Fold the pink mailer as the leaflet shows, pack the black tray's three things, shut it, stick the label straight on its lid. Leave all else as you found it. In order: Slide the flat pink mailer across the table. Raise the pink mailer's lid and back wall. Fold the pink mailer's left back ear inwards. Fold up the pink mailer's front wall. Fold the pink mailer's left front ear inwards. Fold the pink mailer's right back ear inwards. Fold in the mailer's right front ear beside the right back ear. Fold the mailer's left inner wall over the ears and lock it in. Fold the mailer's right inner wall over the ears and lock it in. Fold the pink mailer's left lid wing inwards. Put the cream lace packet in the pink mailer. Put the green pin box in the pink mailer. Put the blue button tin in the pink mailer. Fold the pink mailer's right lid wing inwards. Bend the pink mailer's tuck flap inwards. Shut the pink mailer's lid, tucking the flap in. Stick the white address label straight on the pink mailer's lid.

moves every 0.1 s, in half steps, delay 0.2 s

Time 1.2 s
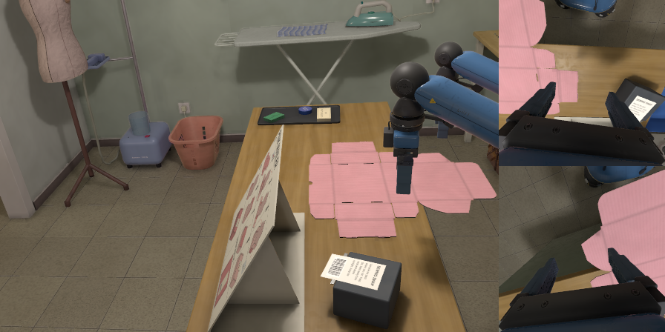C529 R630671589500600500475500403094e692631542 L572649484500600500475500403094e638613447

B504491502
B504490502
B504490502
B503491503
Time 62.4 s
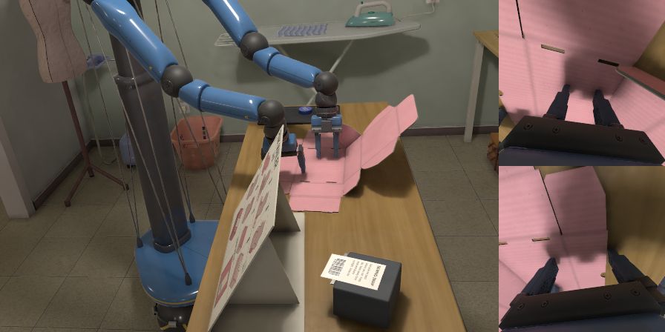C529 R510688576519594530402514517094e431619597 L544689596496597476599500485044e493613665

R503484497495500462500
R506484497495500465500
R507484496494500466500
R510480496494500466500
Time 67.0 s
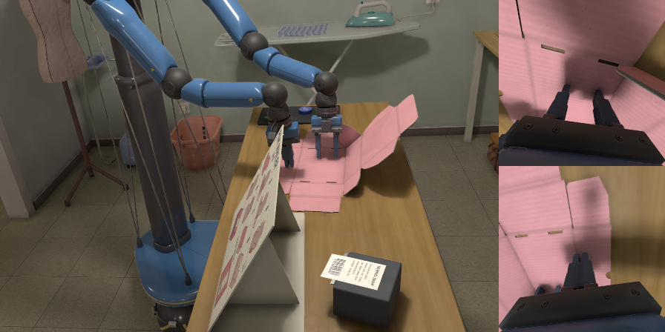C529 R512684576513599499402513515018e432621606 L544689596496597476599500485044e493613665

R497510497501504504540
R497510497503504506540 L497548503
R497510497501504507533
R497510497500504506500
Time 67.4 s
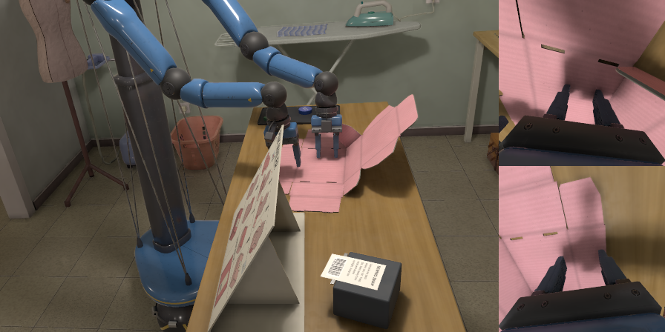C529 R510684577510600499402510518075e432621606 L544689596496597476599500485044e493613665

R496510499501504504500
R499512499503504506500
R501514496
R504520496501502504500
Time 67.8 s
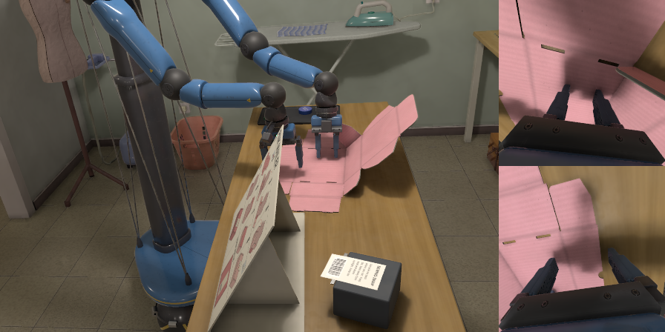C529 R508685578506600500403506521094e431621606 L544689596497597476599500485044e493613665

R507528496
R511530494
R511526494
R514520494
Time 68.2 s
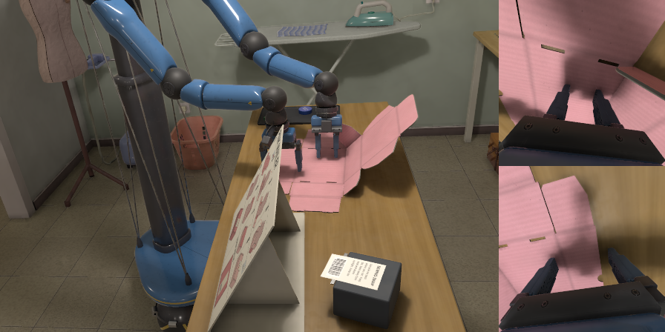C529 R507689578505600500403505522094e432621606 L544689596496597476599500485044e493613665

R517512494
R523510491
R530510490500500500500
R534510488
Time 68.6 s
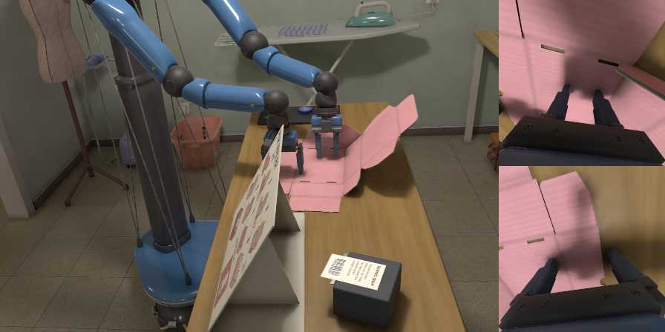C529 R509690577504600500403504522094e435618605 L544689596497597476599500485044e493613664

R531510491
R528510491503500497500
R524508493508500494500 L494548503
R520506494518500490500
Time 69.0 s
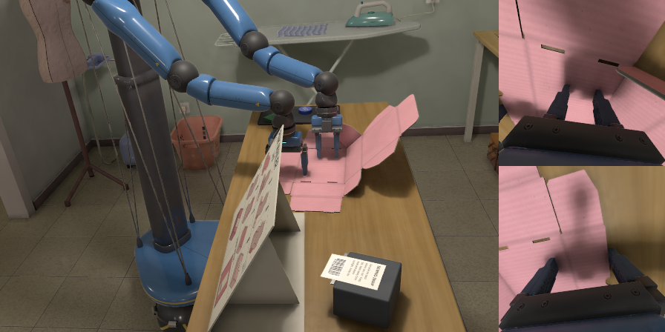C529 R511691577503600500403503522094e438615604 L544689596497597476599499486044e494613664

R520504494530500487500
R520502494534498483500
R518498496532498476500
R518496496524498470500
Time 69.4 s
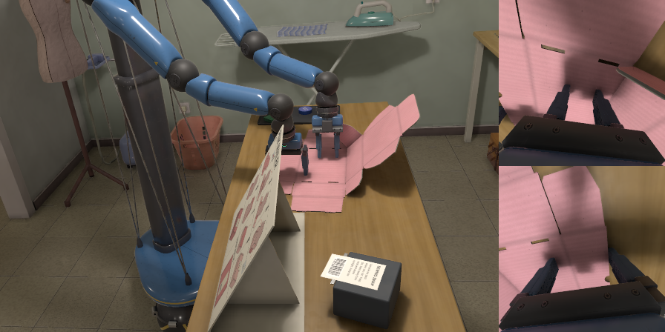C529 R512690576508598519402504522094e439613598 L545689596497597476599499486044e494613664

R516492496510500462500
R516488496500500458500
R514486497495500456500
R511484497493502456500
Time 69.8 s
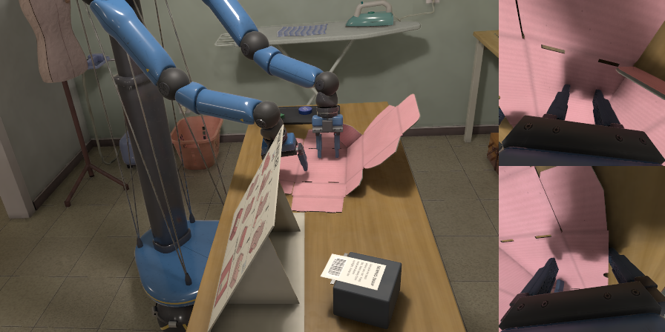C529 R512686576530591529405525521094e428621599 L545689596497597476599500486044e494613664

R513480496491502458500
R516476496494500460500
R518472496495500462500
R520472494494502466500
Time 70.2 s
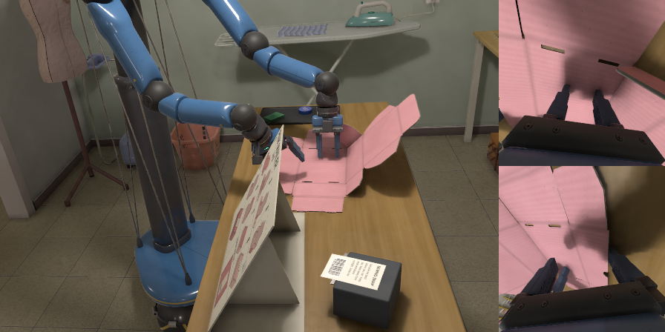C529 R512682576555580524417552519094e414630605 L545689596497597476599499486044e494613664

R521476496496502473500
R520484497497502483500
hold
R518500496
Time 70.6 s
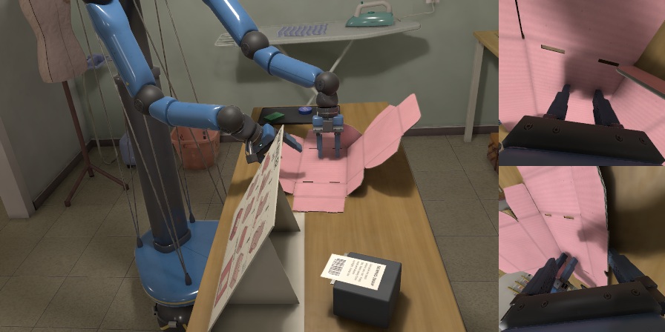C529 R512676576568570521427566516094e407633608 L545689596497597476599499486044e494612664

hold
hold
R523498494500502494486
R530492493499504493500 L489548506501504501466
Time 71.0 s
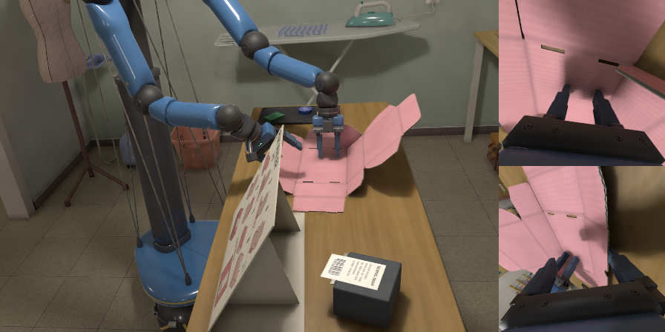C529 R512676576568570521427566516094e407633608 L545689596497597475599499486044e494612664

R541488490494506492500
R549488487490510490465
R552498487483516492500
R551508488480520492462
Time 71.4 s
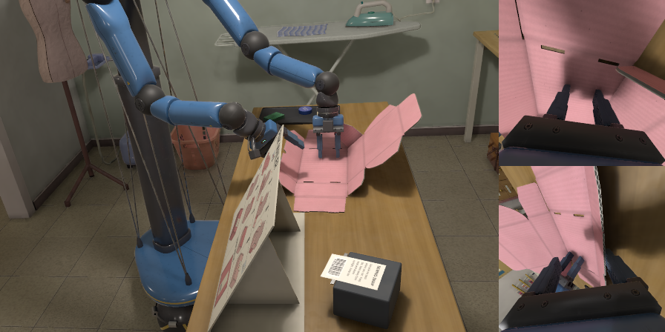C529 R517673575571568516430570516066e409632608 L545689596497597475599499486037e494613665

R549520490482518493500
R549530490483518494500
R547536490486516497500
R542536491490512499500
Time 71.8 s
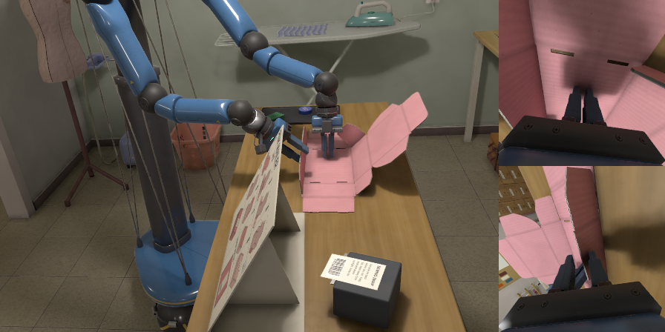C529 R526676573575566496436575515028e411632611 L545689595498597475599499486010e493613665

R534528491494508500500
R524528493497506503500
R514520494500504508500
R501512496504504518500
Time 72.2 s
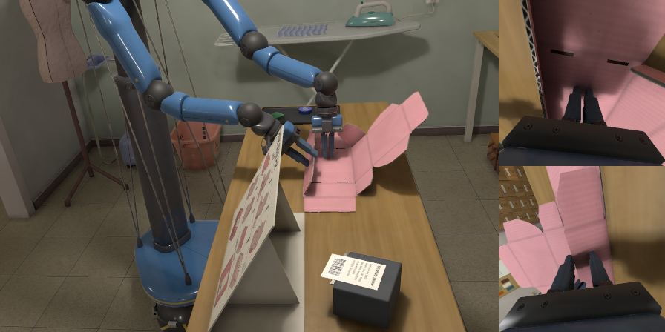C529 R531679573575565488436576514030e416631611 L545689595498597475599498486010e493613665

R482500502507502532500
R462496505509500545500
R451506507510500549500
R452512506510500552494
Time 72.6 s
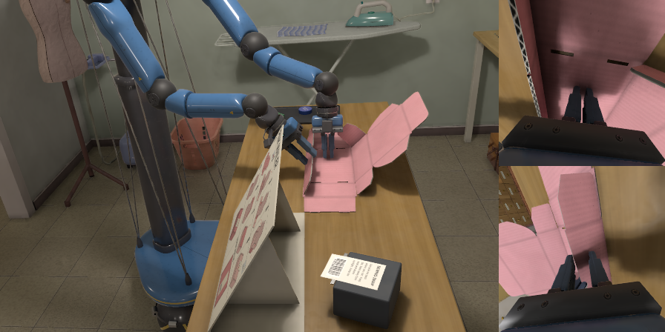C529 R526677574559580490421559517028e419629610 L545689595498597475599499486010e493613665

R463522506510500549500
R479530504509498545500
R496532501507498538500
R506526497506498528500
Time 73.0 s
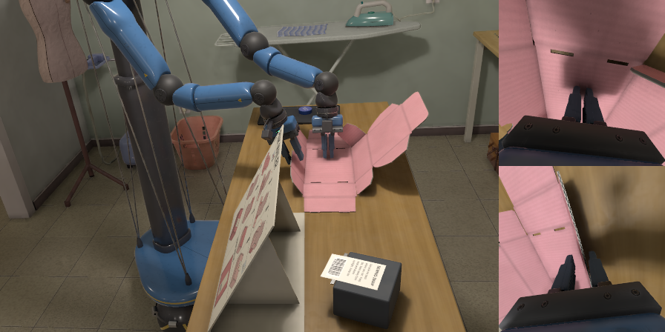C529 R516681576527596496406527519028e427624607 L545689595498597475599499486010e493613665

R507518496503498517478
R507510496501498507500
R494522497
L497548509
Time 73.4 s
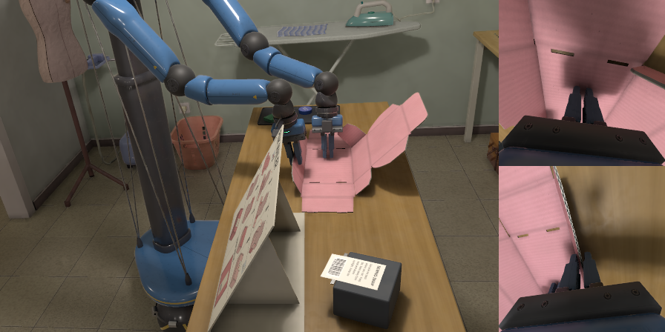C529 R519681576517599497403517517007e436618605 L544689595497597475599499485011e493613665

R487526496503502511500
hold
hold
R493522496503500508500 L499538507503500503489
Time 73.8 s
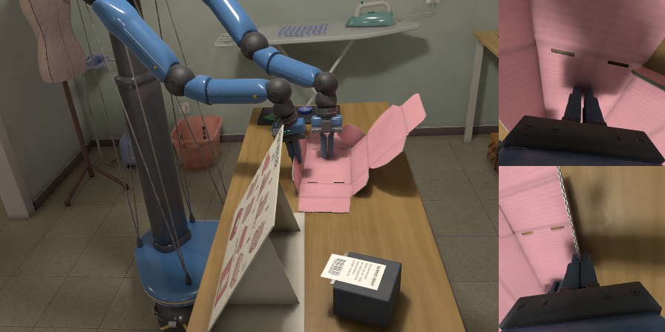C529 R519681576518598497403518517007e435618605 L544689595497597475599499485011e493613665

R496516496 L499524507
R501512496503500506500 L497500506503500500500
R501508499501500501500 L497472506501500499500
R493508510501504499500 L497434511499502496500
R485508524501508501500 L493412530497504494500
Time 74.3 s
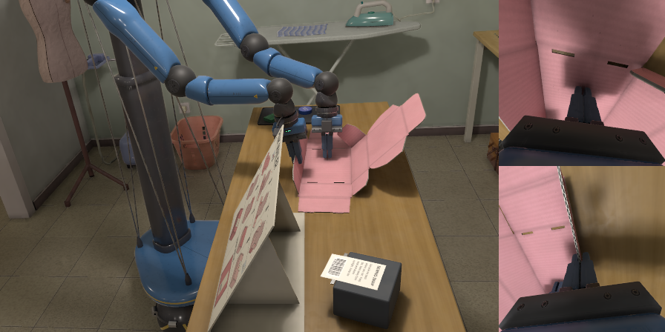C529 R519681576517599497403517517006e435619606 L544688596496597476599500485000e491616667

R472508543501514501500 L481418557496510493500
R461506554501518501500 L471432581496514490500
R451506561503522503500 L461454608496518490500
R447506563503526503500 L450476628494522492500
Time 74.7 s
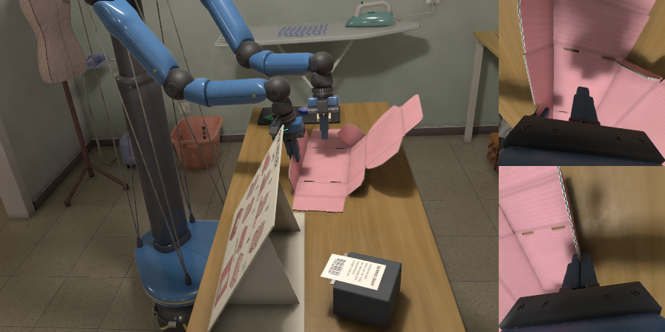C529 R517681580518598496404518523006e431622609 L542673602500596474598495481000e486623674

R441506560501530501500 L446494632494522492500
R435506551501530501500 L447504628494524492500
R437504541501526501500 L449510609494522492500
R444504532501524501500 L450516585496520493500
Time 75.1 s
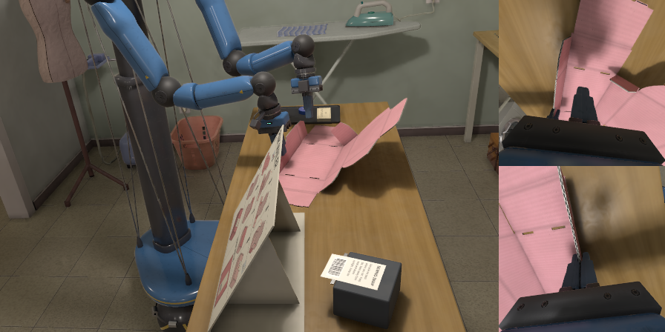C529 R504681594516598492412518544006e415632618 L531666631503595468593485465000e466636698

R456504519501518501500 L461518560497516494500
R469504512503512503500 L473514536499510499500
R483504506 L486508517500504500500
R493504501501502501500 L497504506
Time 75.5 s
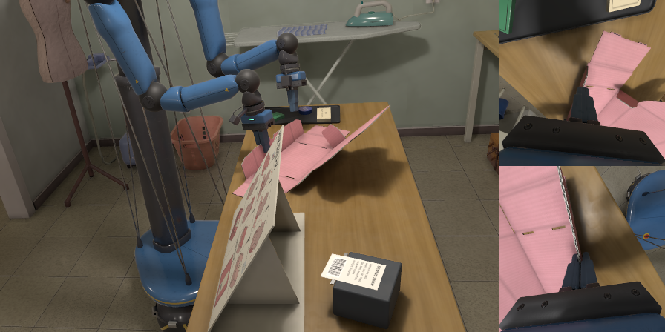C529 R493681600515598490420518557006e406635621 L521669648503593464586479454000e453638708

hold
hold
hold
R500504497 L501500496 B499500500
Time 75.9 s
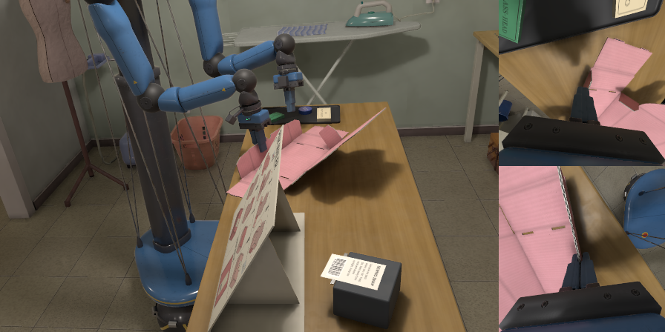C529 R491681600514599490421517558006e406635621 L520670649503593464586479453000e452638708

R504504493 L504502493 B496501500
R504504490 L506502491 B494502500
R501504493 L504500493
hold
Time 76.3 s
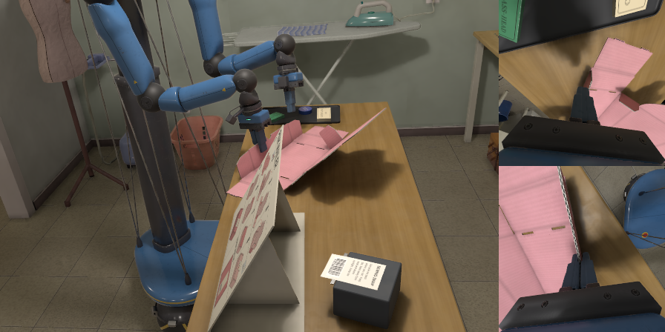C529 R491681600514599490421517558006e406635622 L520670649503593465586479453000e452638709

L501500499
hold
hold
R500504500
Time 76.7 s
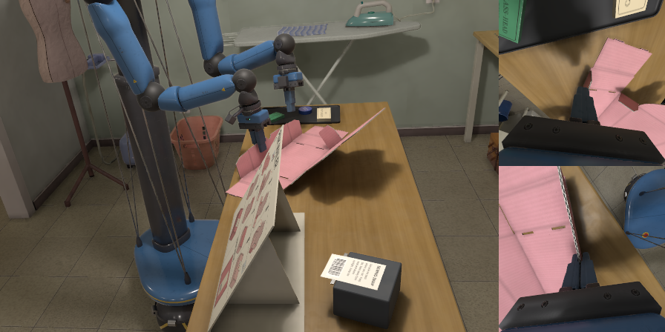C529 R491681600514599490421517559006e406635622 L520670649503593464586479453000e452638709

hold
hold
hold
R500502500500500500500 L500514497500496500500
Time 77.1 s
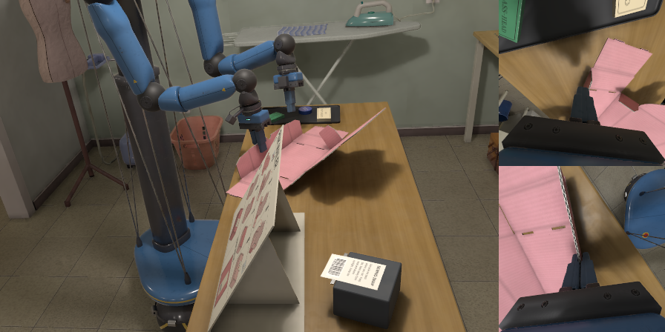C529 R491681600514599490421517559006e406635622 L520670649503593464586479453000e452638709

R500506500 L499528493500492503500
R500512500 L500540489500486506500
R500516500 L508544480499480507500
R500520500 L522534469497476509500
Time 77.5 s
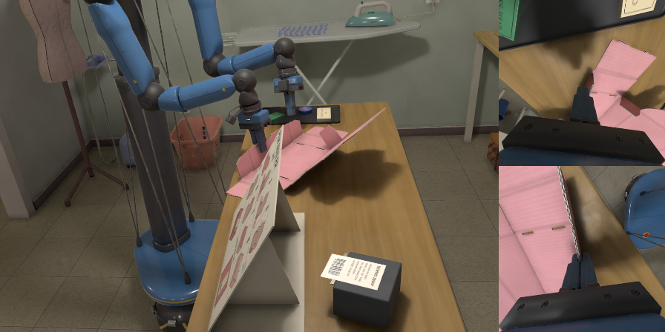C529 R491681600514598490421518559006e406635622 L520675648503593465589481458000e452638709

R500522500 L538516459499472510500
L541502447501472510500
L535496439504474507500
L518494436506474503500
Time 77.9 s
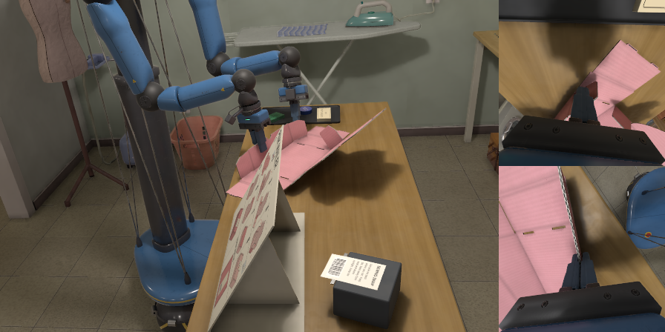C529 R492681600515598489422519559006e406635622 L526679640504593465597487477000e459638704

L500496435508476500500
L481500439508478500500
L467504445507478499500
L457510458506478500500
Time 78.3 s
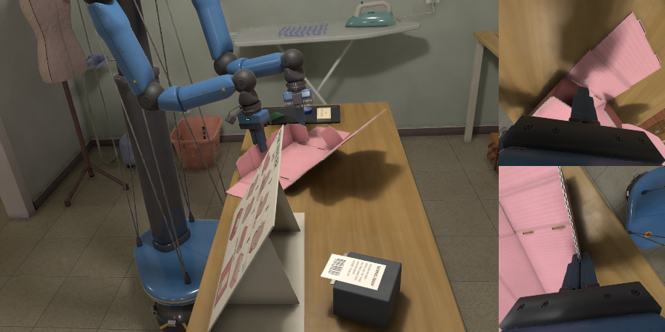C529 R492681600515598489422519559006e406635622 L526678626509595471599489495000e464636697

L453512471506478500500
L462512482503484500500
L476508490501490501500
L494498497500492503500
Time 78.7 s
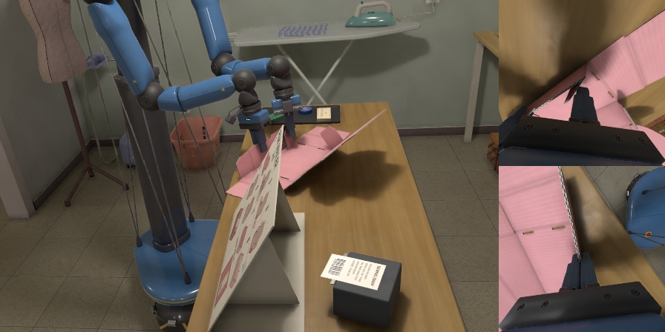C529 R492681600515598489422519559006e406635622 L516680619514596477599488509000e461636695

R499522499 L507486499499492504500
L525470500499488507500
L541458501500482511500
L558452504500472514500
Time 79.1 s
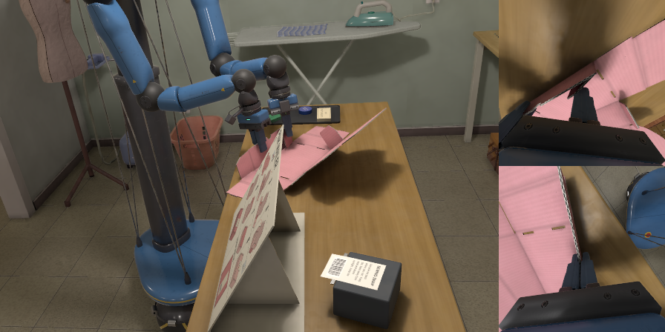C529 R492681600515598489421519559006e406635622 L517677619513597477598491517000e462636694

L572454509503462517540
L581466529509456514540
L582484550514452511540
L573508566517454511540
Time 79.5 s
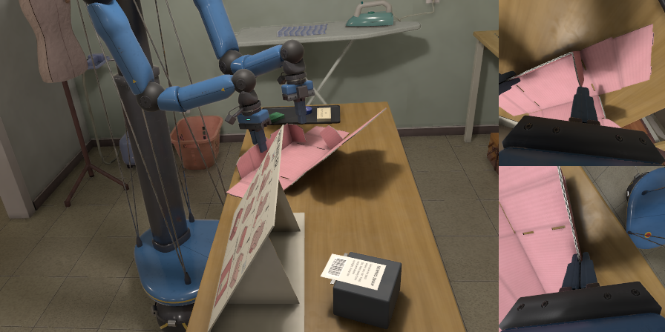C529 R492681600515598489421519559006e406635622 L532667623508598482590501543000e473632687

L561528572516456510540
L547550566510462510540
L532564553504470510540
L519556538500478508540
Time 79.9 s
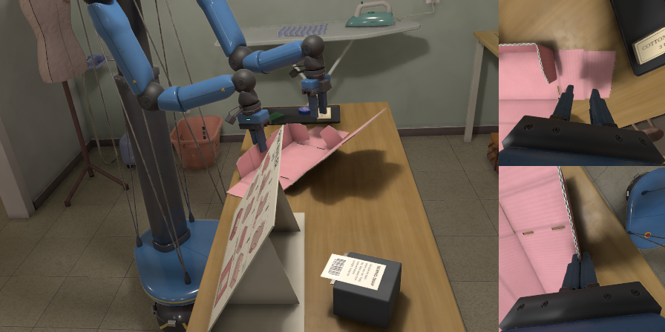C529 R492681600515598489421519559006e406635622 L545672639503600494571502570047e480630688

L510540521499486504533
L506522508
L503508500500498500500
hold
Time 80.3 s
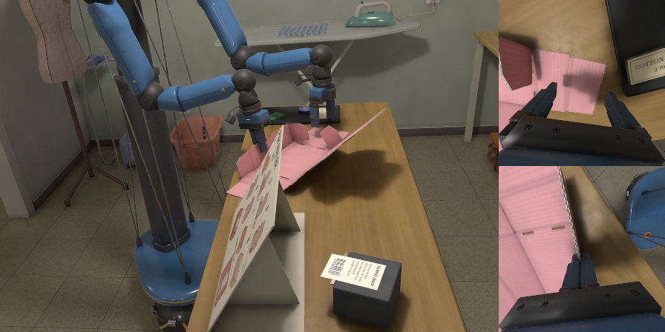C529 R492681600515598489421519559006e406635622 L547681645500600493562505578094e480630691

hold
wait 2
L507502496
L508502494
hold
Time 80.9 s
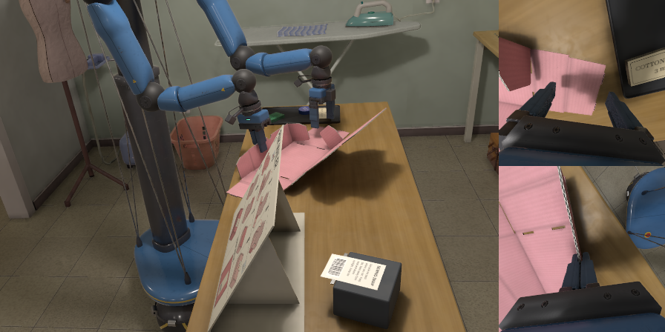C529 R492681600515598489421519559006e406635622 L547681645500600493562505578094e480630691

hold
L503508497
L503514497501500501500
L504522496
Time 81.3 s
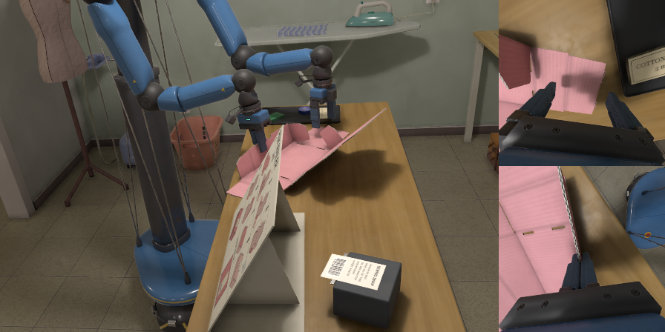C529 R492681600515598489421519559006e406635622 L548681644500600493562505578094e481630691

L506528494501502501500
L506532494
L506530494501500501500
L504524496
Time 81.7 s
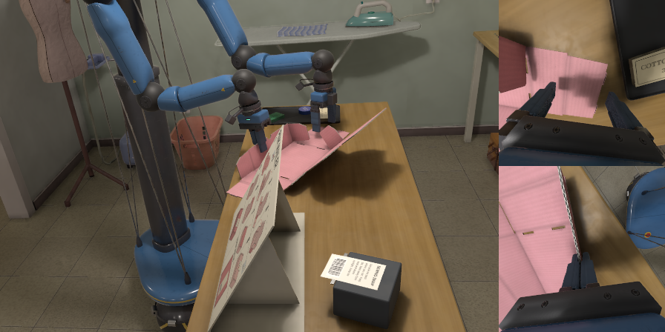C529 R492681600515598489421519559006e406635622 L548686644499600494563505578094e482629690

L504516496
L501510493
L499504490
L494504486
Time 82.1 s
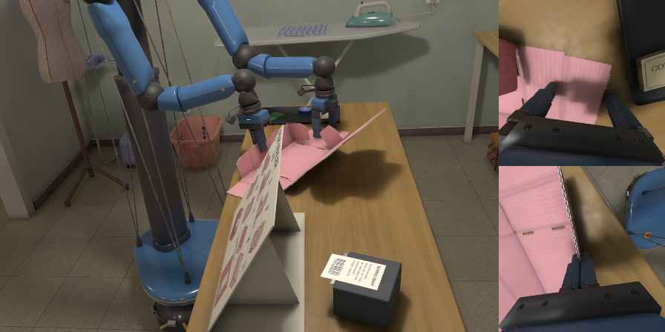C529 R492681600515598489421519559006e406635622 L548690643498600495562505578094e482629689

L491504483
L493504484
L493502487
L493502487493502499500
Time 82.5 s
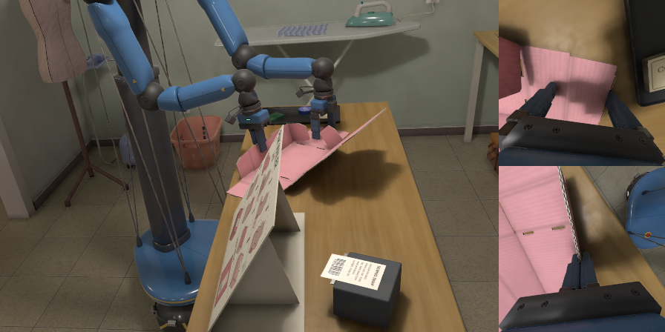C529 R492681600515598489421519559006e406635622 L547690642499600495562504578094e482629689

L494500489487500493500
L493498490479498485500
L493496490472498480500
L491492492467498485500
